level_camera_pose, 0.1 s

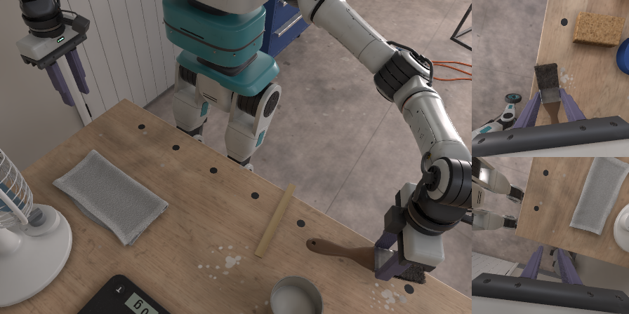R -353 549 616, 0 100 0, -45 0 -90, 38. L 309 613 251, 0 100 0, -25 0 -97, 50. Camera 665, 4 78 62, 100 -5 0
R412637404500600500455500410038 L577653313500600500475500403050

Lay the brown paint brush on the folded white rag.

L565648316500600500474500403040
